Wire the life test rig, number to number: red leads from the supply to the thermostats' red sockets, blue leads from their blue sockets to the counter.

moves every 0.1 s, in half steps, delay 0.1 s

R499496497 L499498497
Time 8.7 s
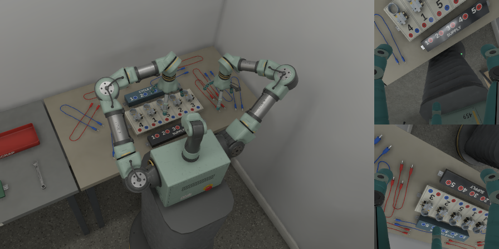C554 R578824525500600500410500456142t500418647i571541647m429541647e633743486 L510800493500600500590500544142t500582647i571459647m429459647e450751458

hold
R504496498500502500500
R511496497502506501500
R517494498502510501500
R527494497502514501500
R533494498502518501500
R543494497503522502500
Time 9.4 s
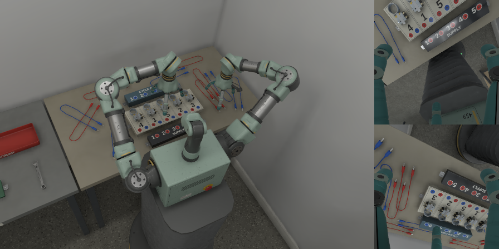C554 R581824525499600500408500460142t500418647i571541647m429541647e636744485 L510800493500600500590500544142t500582647i571459647m429459647e450751458

R548494497502526504500
R552496493502528504500
R555500492500532504500e546532471
R557504489499534506500e551542471
R557510489498536508500e554550471
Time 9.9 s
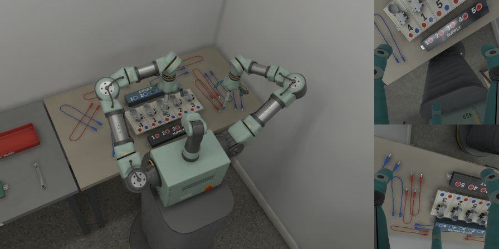C554 R591823525497600502403497478142t500418647i571541647m429541647e645748478 L510800493500600500590500544142t500582647i571459647m429459647e450751458

R554516487498538508500e551554471
R548522484497538510500e550562473
R540528482494538510500e547570478
R531534481491536511500e544576484
R522540482490534513500e537582491
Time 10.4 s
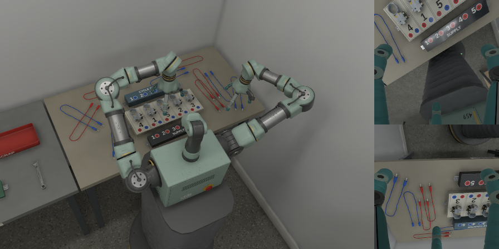C554 R602827523490599501401490505142t500418647i571541647m429541647e656760471 L510800493500600500590500544142t500582647i571459647m429459647e450751458

R512544484489532512500e531586499
R499546486489530512500e524590507
R486546488487528511500e516592516
R475544491486524508500e507592527
R465542494487520506500e501590535
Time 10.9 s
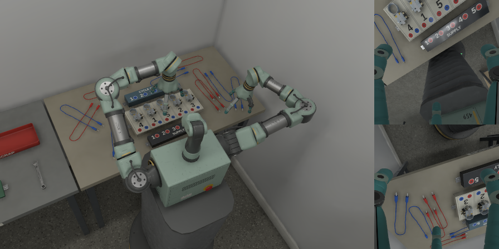C554 R604837520481598497406482529142t500418647i571541647m429541647e663777470 L510800493500600500590500544142t500582647i571459647m429459647e450751458

R455538495488516505500e490584545
R446532497488514505500e482574552
R440526500490512501500e472566558
R438518504491510500500e466558564
R435512505493508496500e461546565 Le503498502
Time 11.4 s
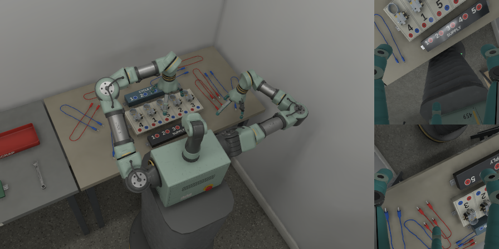C554 R595845519476597490411482542142t500418647i571541647m429541647e661794478 L510800493500600500590500544142t500582647i571459647m429459647e450751458

R437506506495506493500e457534568
R436500507498504492500e453522567
R438492508500504488500e447512569
R444486510502504488500e447496564
R449484508503504486500e451488557
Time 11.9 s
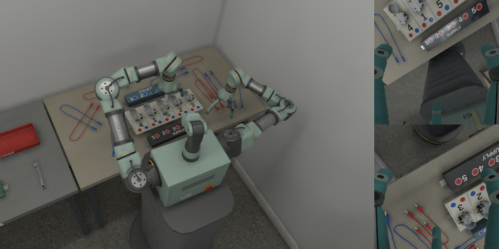C554 R582847521480597488412488547142t500418647i571541647m429541647e652801491 L510800493500600500590500544142t500582647i571459647m429459647e450751457

R456482509506504485500e455484550
R460478510508504486500e454482548
R466478508508504486500e456478544
R470478508508504486500e459474536 Le502500504
R475478507508502486500e464472530
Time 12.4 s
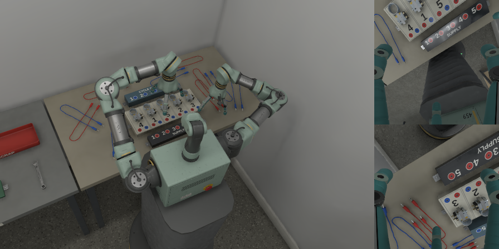C554 R573844524490599492413495549142t500418647i571541647m429541647e643797502 L510800493500600500590500544142t500582647i571459647m429459647e450751458

R478478506509504489500e470474524
R484480504508504491500e472480521
R486482504507504492500e477480517
R490486501506502494500
R493490501
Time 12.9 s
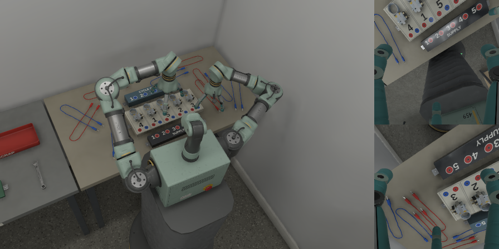C554 R569840526498600498414499551142t500418647i571541647m429541647e636792507 L510800493500600500590500544142t500582647i571459647m429459647e450751457

hold
R498494499501500498500
R499496497
hold
hold
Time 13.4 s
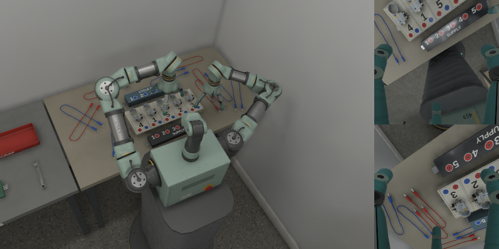C554 R568839526500600499414500552142t500418647i571541647m429541647e635791508 L510800493500600500590500544142t500582647i571459647m429459647e450751458

hold
hold
R499496495
R497494494
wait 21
R504500500501482498500t500502500i498499500m502499500 L474516485t500497500i498501500m502501500
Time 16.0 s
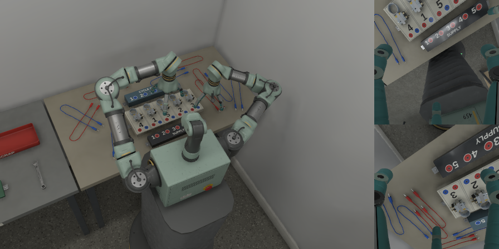C554 R568839526500600499414500552142t500418647i571541647m429541647e635790508 L510800493500600500590500544142t500582647i571459647m429459647e450751458

R510502506501462498500t500511500i491495500m509495500 L447536472t500489500i490506500m510506500
R514502508502448497500t500512500i490494500m510494500 L411562459t500488500i490506500m510506500
R513502510502444497500t500510500i491495500m509495500 L387578447t500490500i490506500m510506500
R512502507502442497500t500507499i491495499m509495499 L373588439t500493500i491505500m509505500
R512502507502440497500t500506500i491495500m509495500 L368594437t500494500i490506500m510505500e374578435
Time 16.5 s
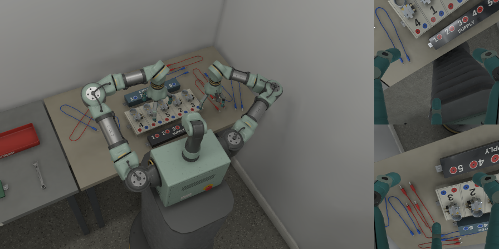C554 R570840528502600500403502525122t500431647i560535647m440535647e636790507 L496810487500600500590500544121t500569647i560466647m440466647e437757454

R512502507502440497500t500505500i491495500m509495500 L368596437t500495500i490505500m510505500
R514504508500440496500t500506500i490494500m510494500 L370596437500500500500t500494500i490505500m509506500
R514504508500442496500t500507500i490494500m510494500 L375590440t500493500i490506500m510506500
R514504508500442496500t500508500i490494500m510494500 L385582444t500492500i490506500m510506500
R512504507500440496500t500508500i490494498m510494498 L407566454t500492500i490506498m510506498
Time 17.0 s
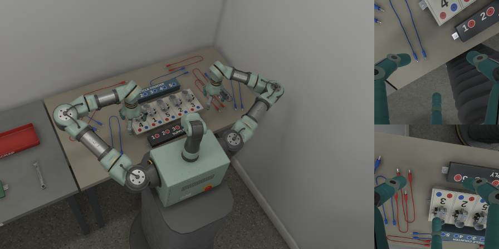C554 R573841530504600502402504482093t500441647i545526647m455526647e637789506 L469830474500600500590500544093t500559647i545474647m455474647e412772437

R512504507500440496500t500508500i490494494m510494494 L430550465t500492499i490506493m510506493
R512504507500440496500t500508500i490494490m510494490 L459528479t500492499i490506489m510506489
R514506508499440495500t500508500i489494488m511494488e501488498 Lt500492500i489506488m511506488
R514506508499440495500t500511494i490494491m510494491 Lt500488494i490506492m510506492
R514506508499440495500t500512491i490494495m510494495 Lt500488492i490506496m510506496
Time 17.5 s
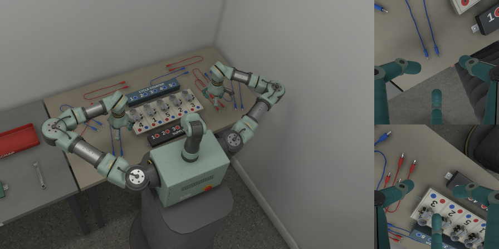C554 R576842532506600503418507442060t500453647i529517636m471517636e638788505 L457839469500600500590500544059t500547646i528483635m471483635e403779424

R512506507499442495500t500512488i491495498m509495498 Lt500488489i492505499m509505499
R512506507499442495500t500513491i495497500m505497500 Lt500488491i495503499m505503499
R512506507499442495500t500510494i495498500m505498500 Lt500490494i496503499m505502499
R514508508499440495500t500507498i497498500m503498500 Lt500493497
R513508510497440494500t500505499 Lt500495499i498501500m502501500
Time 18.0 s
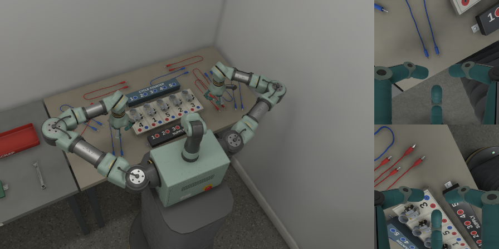C554 R579844534508600505450508414032t500472633i519511633m481511633e639787504 L457839469500600500590500544031t500528633i519489633m481489633e403779424

R513508510497440494500t500505500 Lt500496500
R512508507497442494500t500505500 Lt500494500
R512508507497442494500t500504499i497499499m503499499 Lt500495498i495503497m505503497
R512510507497440494500t500506497i492496495m508495495 Lt500497500i499500500m500501500
R514510508497440494500t500501499i498499499m502499499 Lt500497498i494503497m506503497
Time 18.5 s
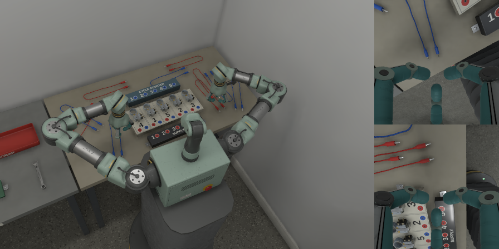C554 R582847537510599506491507401023t500479632i516509632m484509632e640787503 L457839469500600500590500544021t500520632i516491631m484491631e403779424

R514510508497440494500t500500501i502501501m498501501 Lt500500501i502499501m498499501
R514512508495442493500 Li502499501
R513512510495442493500
R513514510495442493500 Lm498499501
R514516508495440493500
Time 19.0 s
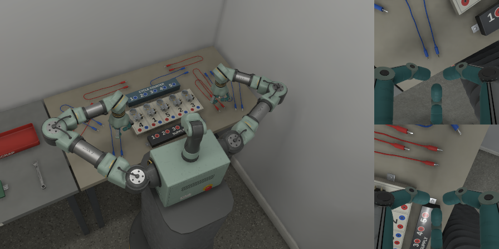C554 R585850539512599507534503406023t500480633i517510632m483509632e640787503 L457839469500600500590500544022t500520632i517490632m483490632e403779424

R516518509495440493500e497494501
R516520509496440491500
R516524509496442491500
R516530509495446493500
R516536512495450493500
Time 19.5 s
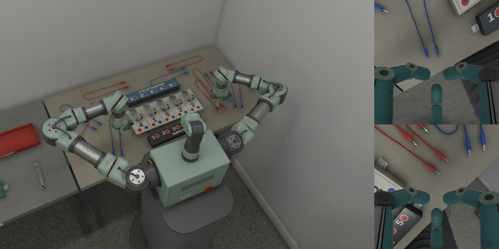C554 R588855542514599510570497429023t500480633i517510632m483510632e641787502 L457839469500600500590500544023t500520632i517490632m483490632e403779424

R518544513495456493500
R519550511495460493500
R514550508496470495500
R510546506498482499500
R505540503500490500500
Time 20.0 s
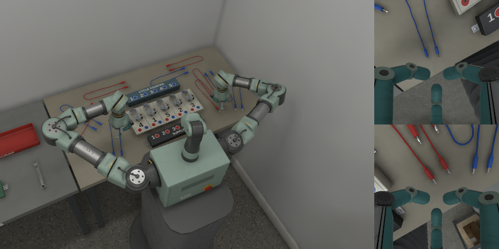C554 R591865544516598510587491452023t500480633i517510632m483510632e641789503 L457839469500600500590500544023t500520632i517490632m483490632e403779424

R504534500
R501522498
R501510498
R499502497
hold
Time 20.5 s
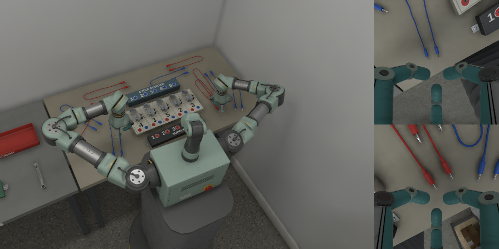C554 R592871545516598510589491455023t500480633i517510632m483510632e641792503 L457839469500600500590500544023t500520632i517490632m483490632e403779424

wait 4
L499496495
hold
hold
hold
R487518515
R476542530500498500500
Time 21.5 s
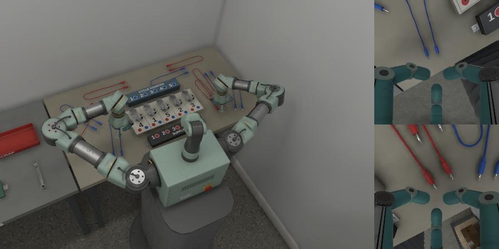C554 R592871545516598510589491454023t500480633i517510632m483510632e641792503 L457839468500600500590500544023t500520632i517490632m483490632e403779424

R473560535
R481562529
R490544517
hold
hold
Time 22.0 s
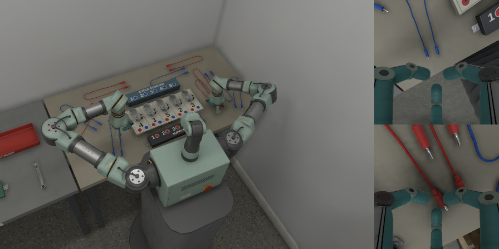C554 R588882551516598510589490455023t500480633i517510632m483510632e634796509 L457839469500600500590500544023t500520632i517490632m483490632e403779424

hold
hold
hold
R499498497
R499500497501500498500
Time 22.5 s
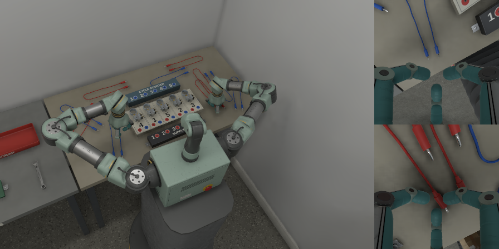C554 R588883551515598510589491455023t500480633i517510632m483510632e633796509 L457839468500600500590500544023t500520632i517490632m483490632e403779424

R499504497
R499506497
R501506498
R501504498
R501504498
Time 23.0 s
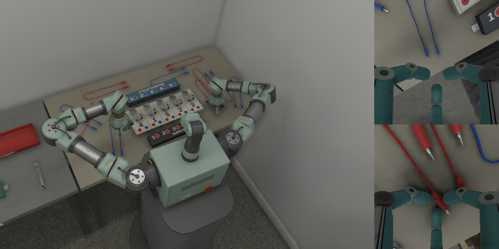C554 R588884551516598511589490455023t500480633i517510632m483510632e633797509 L457839468500600500590500544023t500520632i517490632m483490632e403779424

R501504498
R500506500
R500506500
R499496497
Rm499500501
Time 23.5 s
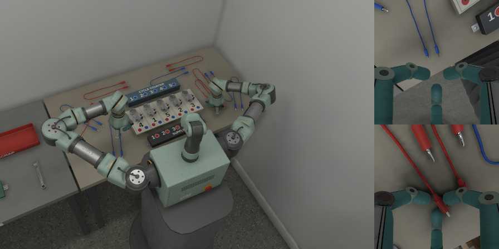C554 R588885552516598511589491455022t500481632i517510632m484510632e633798510 L457839468500600500590500544023t500520632i517490632m483490632e403779424

hold
hold
hold
hold
R501498498500498500500t500503500i498498500m503499500
R501500498t500505500i496498500m504498500
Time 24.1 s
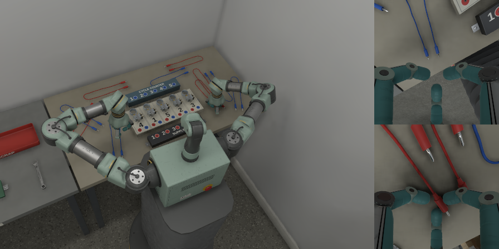C554 R588885551516598511589490455023t500480633i517510632m483510633e633797509 L457839468500600500590500544023t500520632i517490632m483490632e403779424

hold
R499500497t500504500i496498500m504497500
Rt500504500i501500500m504498500
Rt500499500i499500500m501500500
Rt500501498i496498497m503498497
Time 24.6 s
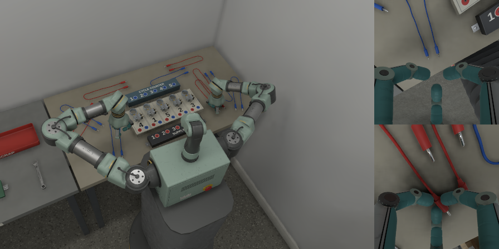C554 R588885551516598511589490456013t500487632i514508633m488507632e633798509 L457839468500600500590500544023t500520632i517490632m483490632e403779424

Rt500502497i492496495m505497495
R501490498t500504497i491496494m507496495
R499476497t500501499i495498497m504499498
R499452497
R499438497
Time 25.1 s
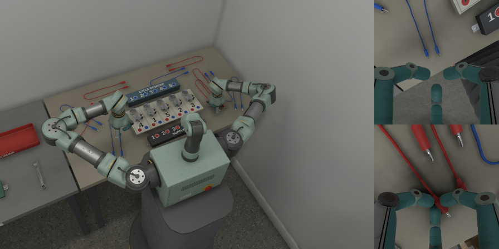C554 R588884552516598511589490456011t500487631i513507631m488504631e633797509 L457839469500600500590500544023t500520632i517490632m483490632e403779424

R499446497i496497498
hold
Rm504501498
hold
hold
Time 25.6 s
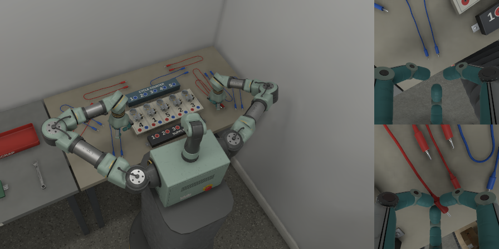C554 R588876551516598511589490456011t500486631i513507631m488504631e634794508 L457839468500600500590500544023t500520632i517490632m483490632e403779424

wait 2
R499490497
R496462495
R490428490501504498500t500502499
R468392475507522495500m504502498
R449374457518542489500
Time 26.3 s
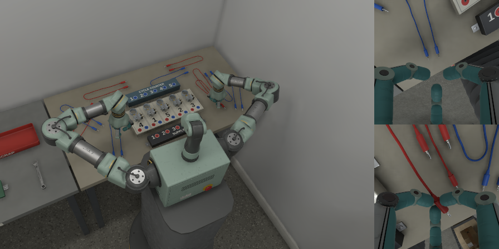C554 R588870551516598511589490455011t500487631i513507631m488504631e635792508 L457839469500600500590500544023t500520632i517490632m483490632e403779424

R429380443531564486500m504501498
R418402435540580482500i494497497m505500498
R411430431549588482500t500503498i493496496m506500497
R409452430556590483500
R410472428562590487500
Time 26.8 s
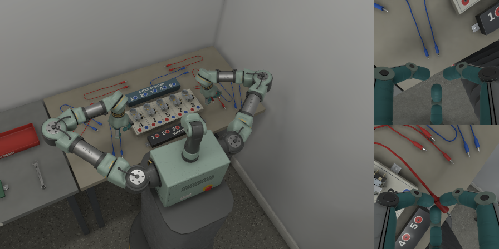C554 R573849540535591523555499417011t500487631i513507631m489505631e623781514 L457839468500600500590500544023t500520632i517490632m483490632e403779424

R408486427567588492500e319468547
R407500424574584496500e298468532
R406510423577580498500e278472514
R406526423579574499500e274496498
R405542425578566501500e273522482
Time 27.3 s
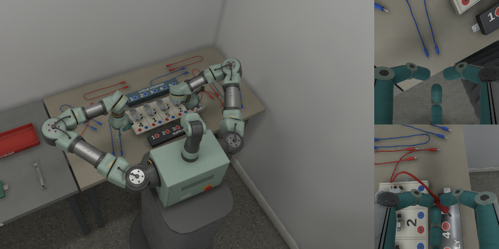C554 R554847525558573536501544410010t500487631i513507631m489505631e585774522 L457839468500600500590500544023t500520632i517490632m483490632e403779424

R412570429566552501500e299556473
R421592437551536504500
R446598453530520503500
R470584472t500502499i494496497
R491554488t500501499i495497497m504501498
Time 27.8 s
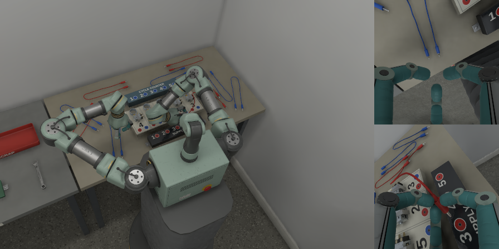C554 R538863512570558543477575438010t500487631i513507631m489505631e546785517 L456839468500600500590500544023t500520632i517490632m483490632e403779424

Rm504502498
hold
hold
R501498498i495498497m503500498
hold
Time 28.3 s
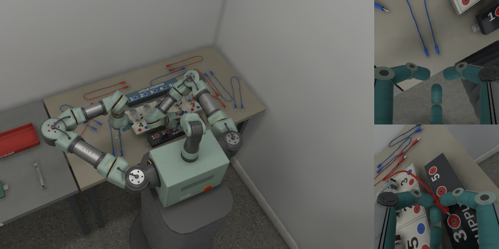C554 R537868511569558543476575439011t500487631i513507631m489505631e543792517 L457839468500600500590500544023t500520632i517490632m483490632e403779424

hold
Ri495498498
R506498501
hold
hold
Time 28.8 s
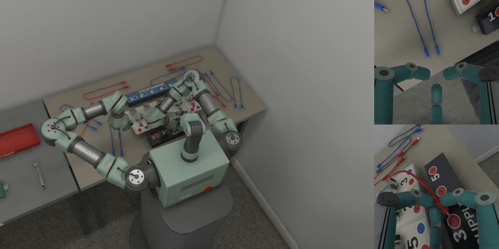C554 R537868512569558543476575438011t500487631i513507631m488505631e543792517 L457839468500600500590500544023t500520632i517490632m483490632e403779424

hold
hold
R497510498502502501500
R490522497
R487526495
R490520494
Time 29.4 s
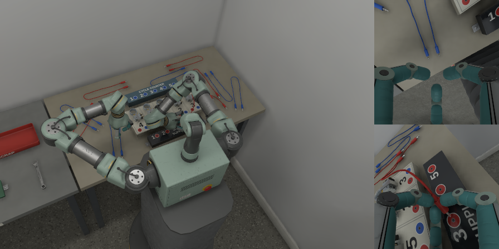C554 R536870512569558543475575439011t500487631i513507631m488505631e543793517 L457839468500600500590500544023t500520632i517490632m483490632e403779424

R490508494498498499500
R489500491494496499500
R484496488490496501500
R479494488485494505500i494498497m504501498
R477496487480496511500t500503499i493498496m506501498
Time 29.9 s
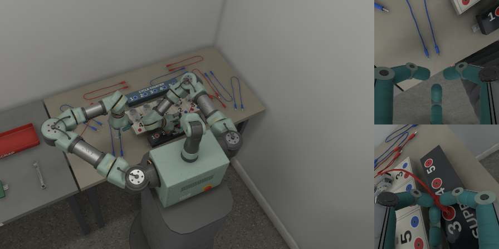C554 R533872510569559542476573436011t500486631i514506632m488504631e540795516 L457839468500600500590500544023t500520632i517490632m483490632e403779424

R477500487476496518500t500504498i492497495m506501497
R484504488478498522500t500505497
R492506493482498524500m503499498
R502506497481498529500
R505506499480500535500
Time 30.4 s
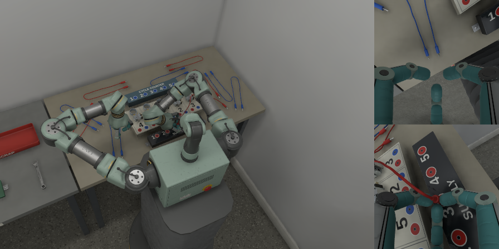C554 R529872508560573534469560426008t500486631i513507632m494504628e546795518 L457839468500600500590500544023t500520632i517490632m483490632e403779424

R508502502478500538500
R507500504478500543500
R506500506478500543500
R504502505477500544500
R503502502475500543500
